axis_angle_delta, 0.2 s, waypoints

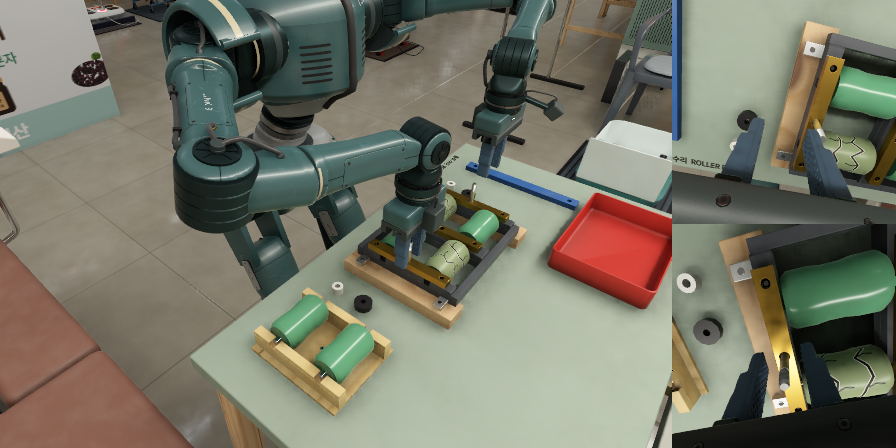R 384 -121 76, 0 -1 -100, -1 100 -1, 32. L 387 144 128, 0 0 -100, 1 -100 0, 37. Base. Camera 672 -632 600, -52 59 -62, 75 66 -1

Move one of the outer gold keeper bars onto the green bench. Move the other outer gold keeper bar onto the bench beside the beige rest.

right position: 0.0 0.0 -0.9; rotation: 0.69 -0.72 0.07 0.2
left position: -0.2 -3.4 0.1; rotation: -0.95 0.19 0.25 0.1
base: -0.1 0.0 0.0
